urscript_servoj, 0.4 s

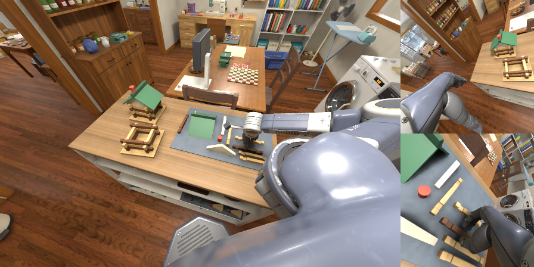R joints 87 91 -121 113 48 -67 84, 331 -435 60, -28 1 -96, 67 -71 -20, 23, tips 15 28 124, 24 65 126, 6 66 125, -10 40 66, -21 39 60. L joints 61 95 -41 97 78 -107 30, 465 305 427, 0 0 -100, -100 0 0, 96, tips 15 12 123, 21 -106 124, 4 -106 125, -13 -107 122, -28 -104 102. Torso joints 630. Base. Head -28 51. Camera 100 -36 645, 55 -30 -78, -47 -88 0
servoj([1.5254, 1.5934, -2.1144, 1.9740, 0.8416, -1.1624, 1.4652]) # right
rq_move(195) # right
set_thumb([0.015, 0.028, 0.124]) # right
set_index([0.024, 0.065, 0.126]) # right
set_middle([0.006, 0.066, 0.125]) # right
set_ring([-0.010, 0.040, 0.066]) # right
set_little([-0.021, 0.039, 0.060]) # right
servoj([1.0668, 1.6515, -0.7243, 1.6908, 1.3700, -1.8645, 0.5201]) # left
rq_move(0) # left
set_thumb([0.015, 0.012, 0.123]) # left
set_index([0.021, -0.106, 0.124]) # left
set_middle([0.004, -0.106, 0.125]) # left
set_ring([-0.013, -0.107, 0.122]) # left
set_little([-0.028, -0.104, 0.102]) # left
set_torso([0.630])
set_base([0.000, 0.000, 0.0000])
set_head([-0.4929, 0.8947])

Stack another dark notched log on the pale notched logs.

servoj([1.5180, 1.5691, -2.1295, 1.9592, 0.8190, -1.1642, 1.4807]) # right
set_thumb([0.014, 0.028, 0.124]) # right
set_base([0.000, 0.000, -0.0001])
set_head([-0.4908, 0.8934])
